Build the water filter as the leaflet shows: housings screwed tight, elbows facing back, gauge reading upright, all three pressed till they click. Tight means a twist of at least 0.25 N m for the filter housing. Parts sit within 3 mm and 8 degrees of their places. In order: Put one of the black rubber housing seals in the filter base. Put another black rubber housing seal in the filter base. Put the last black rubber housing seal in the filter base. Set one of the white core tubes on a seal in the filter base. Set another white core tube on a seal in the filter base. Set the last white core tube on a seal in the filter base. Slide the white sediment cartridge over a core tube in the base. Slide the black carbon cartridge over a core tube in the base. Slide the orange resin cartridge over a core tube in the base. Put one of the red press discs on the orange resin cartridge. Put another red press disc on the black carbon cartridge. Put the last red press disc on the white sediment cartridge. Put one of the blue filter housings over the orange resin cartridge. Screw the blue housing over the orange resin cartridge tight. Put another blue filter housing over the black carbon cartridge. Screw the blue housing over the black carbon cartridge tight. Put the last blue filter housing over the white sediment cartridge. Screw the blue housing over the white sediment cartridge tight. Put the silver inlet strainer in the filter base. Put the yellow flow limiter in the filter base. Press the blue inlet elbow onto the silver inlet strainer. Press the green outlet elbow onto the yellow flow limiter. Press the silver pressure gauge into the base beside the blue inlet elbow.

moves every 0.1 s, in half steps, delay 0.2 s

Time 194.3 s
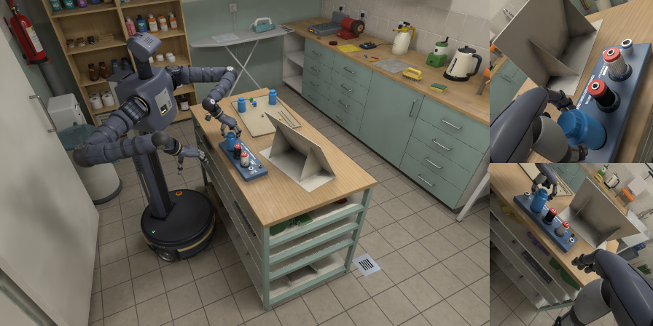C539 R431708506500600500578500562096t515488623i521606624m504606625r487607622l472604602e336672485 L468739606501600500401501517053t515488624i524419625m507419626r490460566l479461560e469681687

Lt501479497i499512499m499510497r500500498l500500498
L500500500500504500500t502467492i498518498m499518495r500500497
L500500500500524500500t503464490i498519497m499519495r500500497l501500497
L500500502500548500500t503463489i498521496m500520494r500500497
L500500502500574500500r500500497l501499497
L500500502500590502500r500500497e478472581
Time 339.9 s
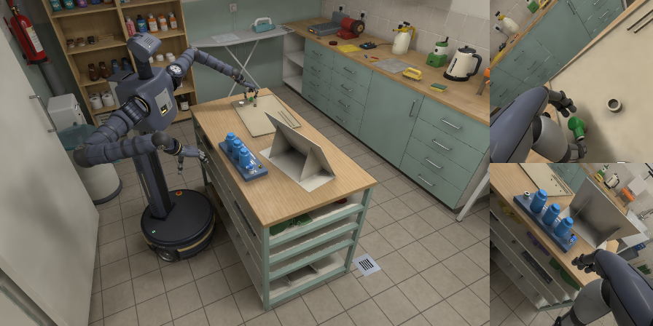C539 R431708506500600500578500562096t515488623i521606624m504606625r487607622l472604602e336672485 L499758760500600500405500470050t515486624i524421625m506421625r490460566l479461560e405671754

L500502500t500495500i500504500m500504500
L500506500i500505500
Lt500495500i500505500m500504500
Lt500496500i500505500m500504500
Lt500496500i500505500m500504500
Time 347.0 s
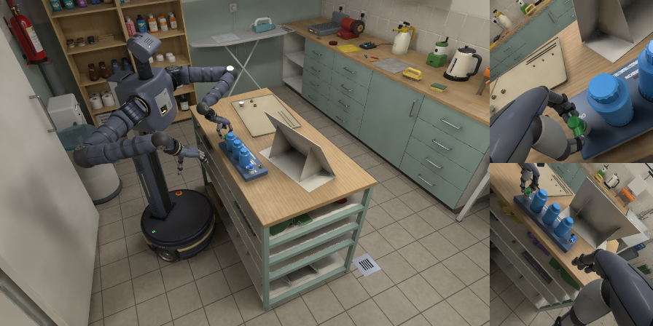C539 R431708506500600500578500562096t515488623i521606624m504606625r487607622l472604602e336672485 L459747623501600492411497454027t515476624i524432625m506434625r490457556l478458551e469679684

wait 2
L500498500t502483496i498510498m500505498
L500502500t501494499i499503499m500502499
Lt500501500i500499500m500499500
L500502500500500500500t500502500i500498500m500498500
Lt500503500i500497500m500496500
Lt500504500i500496500m500495500
Lt500509500i500490500m500488501r500500503l500500503
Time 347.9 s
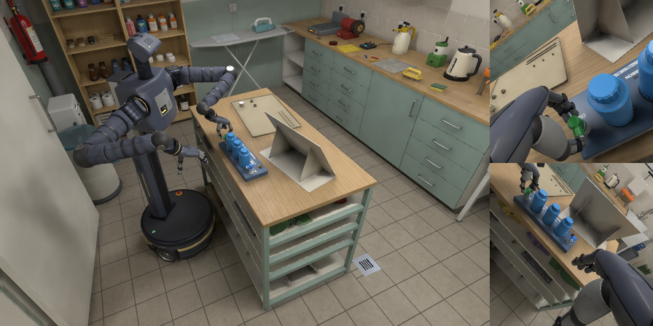C539 R430707506501600500578500562096t515488623i521606624m504606625r487607622l472604602e336672485 L459747623501600492411498454032t515478625i525430626m506432625r490457556l478458551e469679684

L500496502t500507500i499492500r500501504l500501503
L500472502m500494500r500502507l501502506
Re500500500 L500444500r500501504l500501503e502448498
L500418500r500499503l500500503e498400492
L498398498r500500502l500500502e488370493
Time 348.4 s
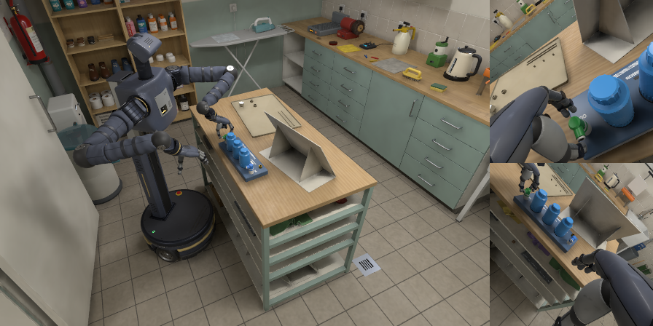C539 R431708506500600500578500562096t515488623i521606624m504606625r487607622l472604602e336672485 L459743623501600492411497454051t515486625i524420626m506420625r490459562l479460556e470675684

L498388500e478382505
L498388500e479420519
L500388504r500501501l501500501
L504390510
L507398528502504500500r500501501l500501501
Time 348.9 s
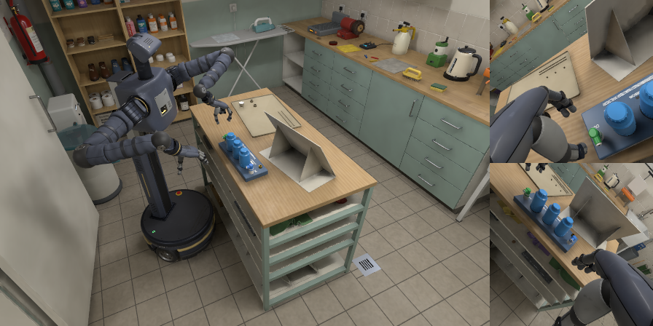C539 R430707506501600500578500562096t515488623i521606624m504606625r487607622l472604602e336672485 L458715622502600492411498454051t515486625i524420626m506420625r490459564l478460558e465648687

L508410550502510500500r500500501
L514440579502526500500
L519472601502540498500
L521500611502544498500
L521514611502542500500
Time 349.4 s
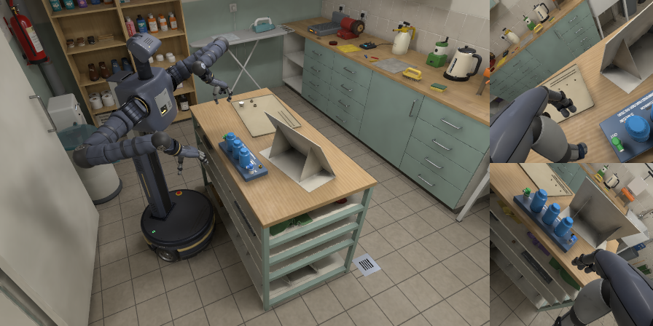C539 R430708505501600500578500562096t515488623i521606624m504606625r487607622l472604602e336672485 L461693635501600493406498467051t515486625i524420626m506420625r490460566l478461560e454646714

L523520607502538500500
L521520605502538500500
L517522607504538498500
L517524611504536496500
L519524611502536496500e358570544
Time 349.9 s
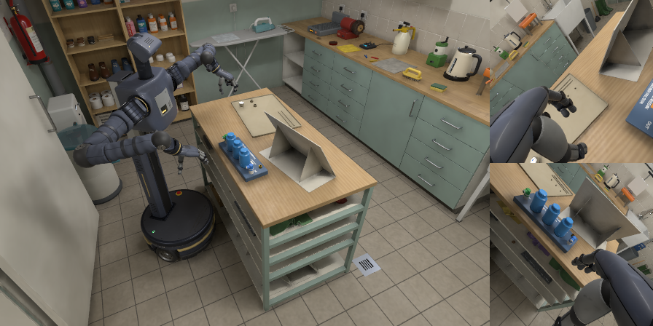C539 R431708506501600500578500562096t515488623i521606624m504606625r487607622l472604602e336672485 L467697665498600494400499504051t515486625i524420626m506420625r490460566l478461560e422669748

L519522611502538498500e381562523
L519522607502540498500e404554510
L519522607504538498500e426538503
L521522609504538498500e452524498
L521522609504538500500e470516499
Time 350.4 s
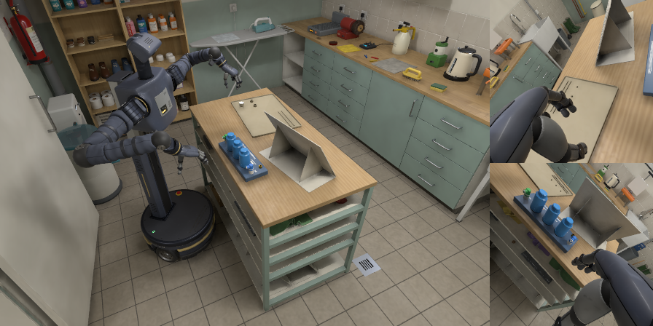C539 R430708506500600500578500562096t515488623i521606624m504606625r487607622l472604602e336672485 L472703695499600496408501538051t515486625i524420626m506420625r490460566l478461560e392684755

L519522609502538498500e486510499
L519522607504538498500e498502500
L519528605504540498500e514500499
L519538601504542500500e526492501
L518556591504538500500e528490501
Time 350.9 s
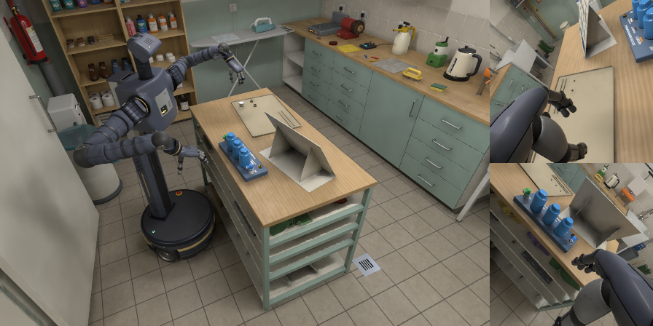C539 R430707506501600500578500562096t515488623i521606624m504606625r487607622l472604602e336672485 L477709724499600498426501568051t515486625i524420626m506420625r490460566l478461560e389686755

L516574577504530498500e524496499
L511590556502516498500
L506602534502506500500
L501608516
L500602504
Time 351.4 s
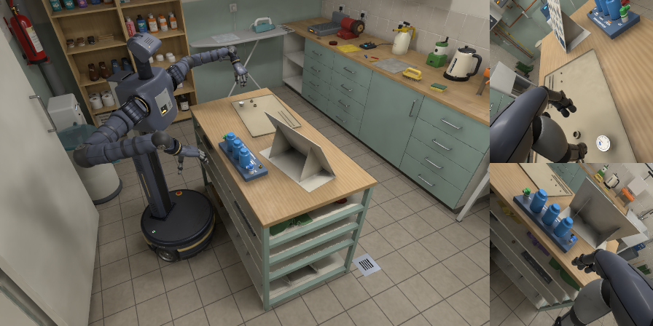C539 R431707506500600500578500562096t515488623i521606624m504606625r487607622l472604602e336672485 L481728745499600500446500584051t515486625i524420626m506420625r490460566l478461560e395685755

L500582500
L500558500e504510498
L500532500e500508498
hold
L498500500
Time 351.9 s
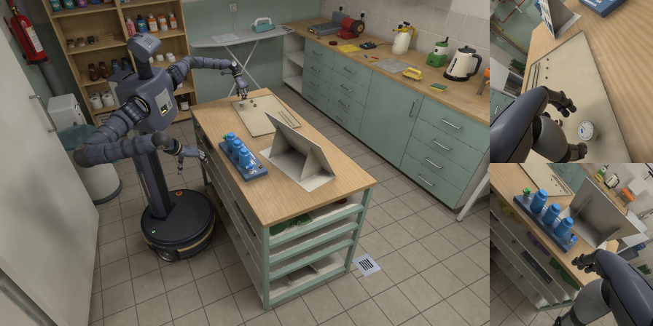C539 R431708506500600500578500562096t515488623i521606624m504606625r487607622l472604602e336672485 L482751746499600501446499584051t515486625i524420626m506420625r490460566l478461560e396686755

hold
hold
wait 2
L500500498
hold
hold
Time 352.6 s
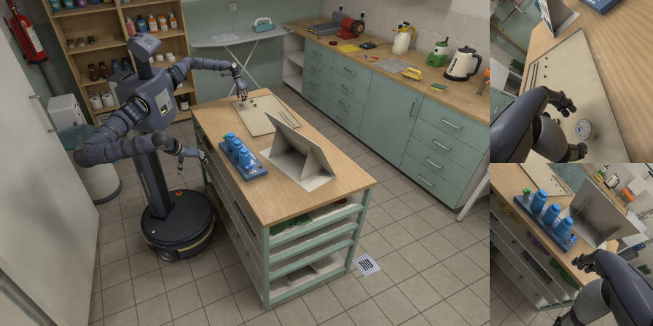C539 R431707506500600500578500562096t515488623i521606624m504606625r487607622l472604602e336672485 L481751746500600501446499584051t515486625i524420626m506420625r490460566l478461560e396686755

hold
L500520500
L500540500
L500542500
L500534500e512490499
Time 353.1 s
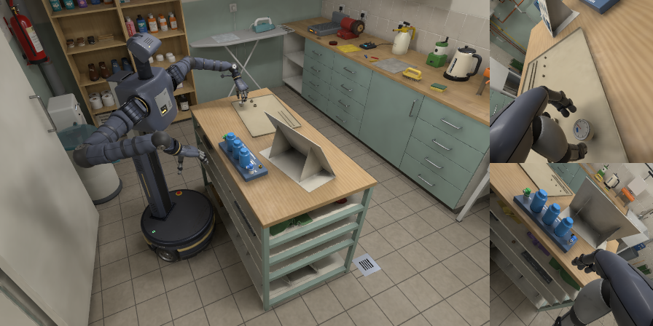C539 R430708506501600500578500562096t515488623i521606624m504606625r487607622l472604602e336672485 L481755746499600501446499584051t515486625i524420626m506420625r490460566l478461560e397685755

L500520500e508490500
Le502492500
hold
hold
L500502500t500496500i500504500m500504500
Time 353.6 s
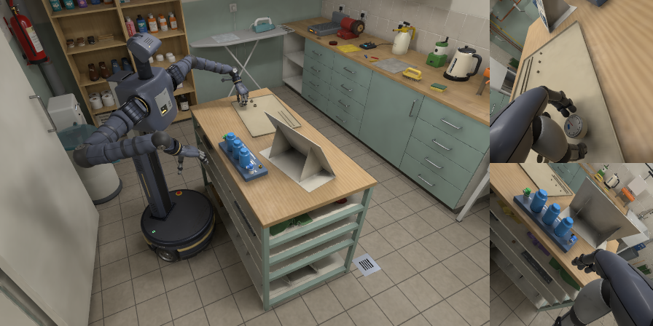C539 R430708506500600500578500562096t515488623i521606624m504606625r487607622l472604602e336672485 L481760746500600501446499584051t515486625i524420626m506420625r490460566l478461560e399684755

L498504500t500495500i500505500m500505500
Lt500495500i500505500m500505500
Lt500495500i500506500m500505500e500494500
Lt500496500i500506500m500505500
Lt500496500i500506500m500505500
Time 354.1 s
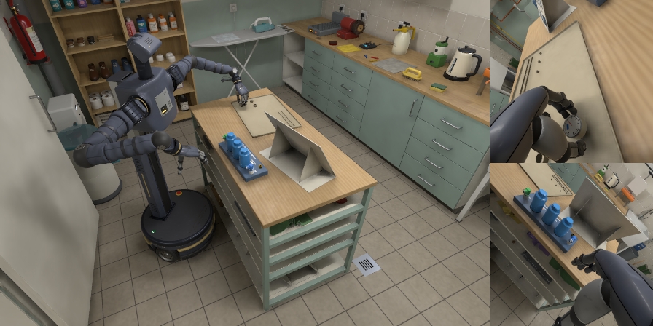C539 R431707506501600500578500562096t515488623i521606624m504606625r487607622l472604602e336672485 L481760746500600501446499584039t515481625i523426626m506427625r490460566l478461560e400683754

Lt500495500i500506500m500505500
Lt500499500i500502500m500501500
Lt500492498i499505499m500503499r500500499l501500499
Lt501483495i499508497m500507497r500500497l501500497
Lt502478494i499511497m500510496
L500496500i499512497r500500497l501500497
L500474500t502479495m500511497r500500497l501499497
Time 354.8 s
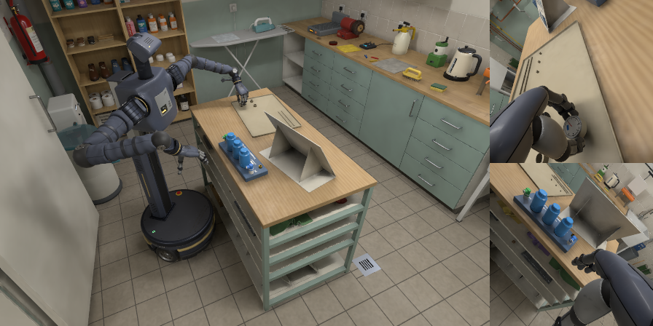C539 R431708506500600500578500562096t515488623i521606624m504606625r487607622l472604602e336672485 L481760746500600501446499584031t515477624i524431625m506430625r490460564l479461558e400683754

L500448500i498512497r500500497
L500420498r500500497l500500498
L500402496r500500497l500500498
L502394490
L503396478
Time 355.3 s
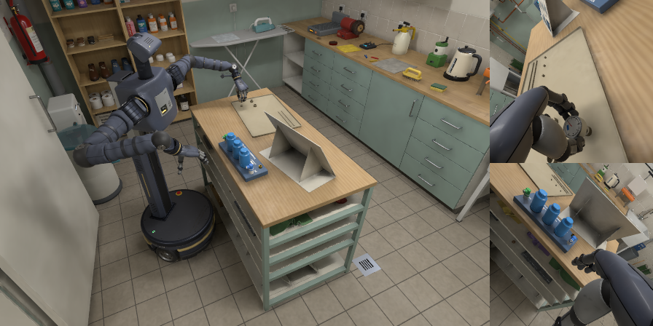C539 R431707506500600500578500562096t515488623i521606624m504606625r487607622l472604602e336672485 L481747745500600501446500584031t516477624i524431625m506431625r490460560l479461554e395683755

L506406456r499499498l500499499
L509418436
L512438415500498500500
L514456403r500498499l500499499
L515470395498498500500
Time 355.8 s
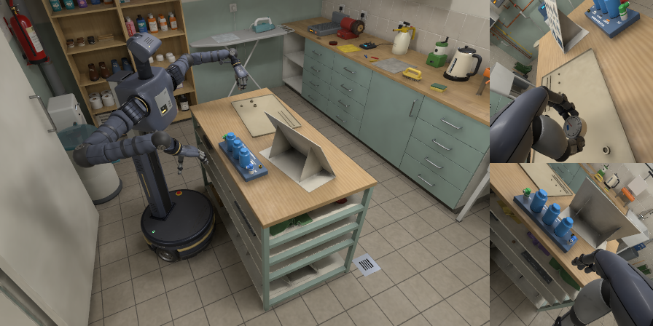C539 R430707506500600500578500562096t515488623i521606624m504606625r487607622l472604602e336672485 L483722734500600501446499584031t516477624i524432625m506431625r490459557l479459552e395681755

L517478393498498500500
L515484393500498500500
L515484393500498500500
L515482393
L515482393498498500500
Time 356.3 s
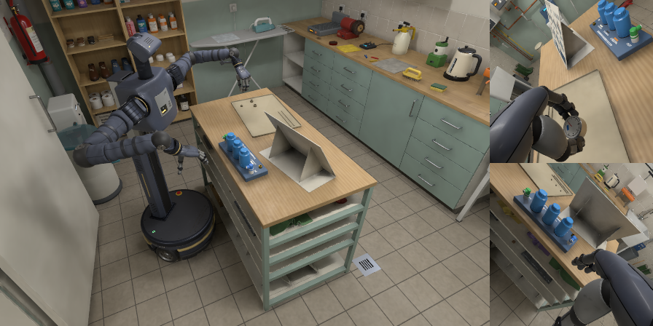C539 R431707506500600500578500562096t515488623i521606624m504606625r487607622l472604602e336672485 L487715706500600501444499583031t516477624i524432625m506431625r490458556l478459551e404677754

L515482393
L515482393500498500500
L515482393
L515482393500498498500
L515482393498496498500e570466459
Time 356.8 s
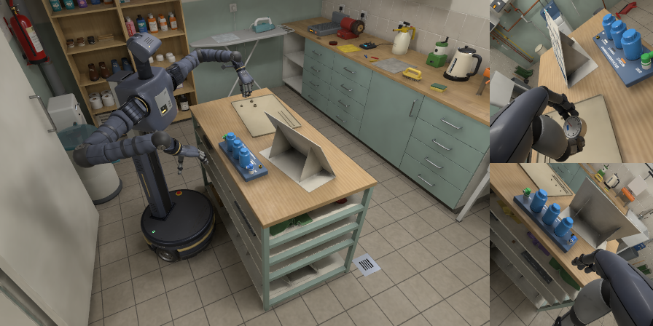C539 R431707506500600500578500562096t515488623i521606624m504606625r487607622l472604602e336672485 L491711677499600501443499582031t516477624i524432625m506431625r490458556l478459551e423671748

L513482393e574464451
L515480395500498500500e575466443
L515484393e575468435
L515482393500498500500e569470431
L515482393e565472425
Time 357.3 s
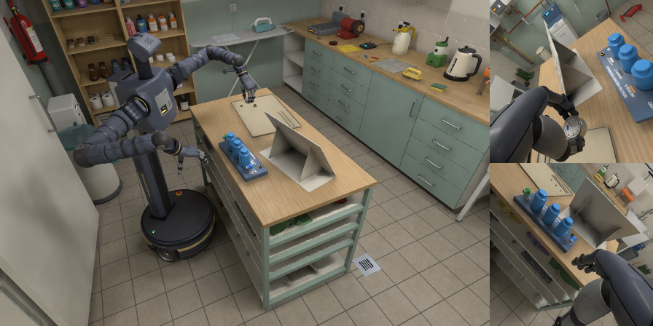C539 R430707506501600500578500562096t515488623i521606624m504606625r487607622l472604602e336672485 L495706648499600501441499581031t516477624i524432625m506431625r490458556l478459551e443662734

L515482395500498498500e559472421
L515480393498498498500e552470416
L515480393498498498500e548472410
L515482393500498500500e542474406
L513484395500498500500
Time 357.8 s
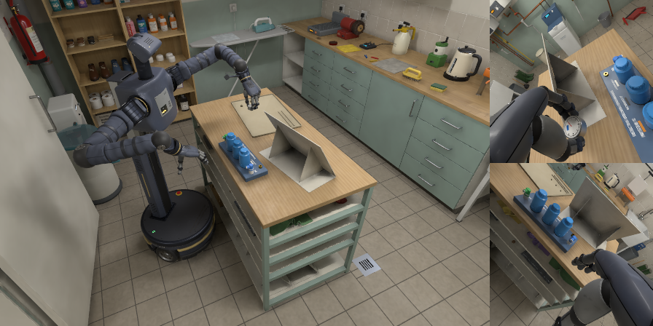C539 R431708506500600500578500562096t515488623i521606624m504606625r487607622l472604602e336672485 L499701619499600501440499580031t516477624i524432625m506431625r490458556l478459551e459654711

L513482395
L515482393500498498500
L515484393500496498500
L515488395e509490393
L515498395498498500500e503496394
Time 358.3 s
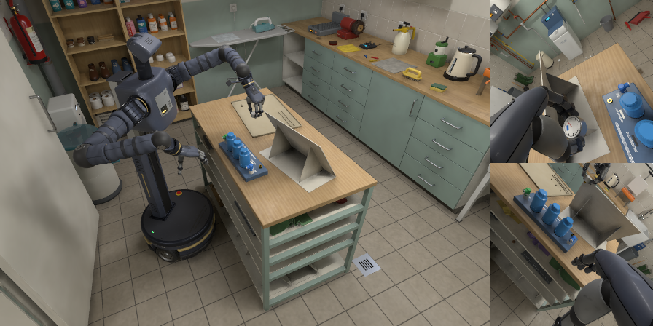C539 R431708506500600500578500562096t515488623i521606624m504606625r487607622l472604602e336672485 L503696590499600502438498579031t516477624i524432625m506431625r490458556l478459551e466650682

L514524403
L512552417500498498500
L509580444
L507598468
L504608490e505546488
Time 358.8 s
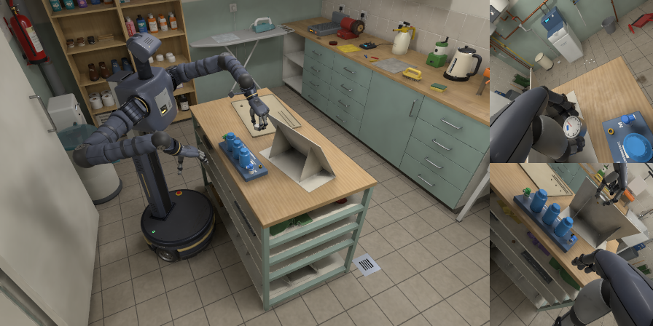C539 R430708506500600500578500562096t515488623i521606624m504606625r487607622l472604602e336672485 L507703564499600502437498578031t516477624i524432625m506431625r490458556l478459551e467656658

L502608500
L500606504
L500602502
L500580502e502540492
L500556502e500522492
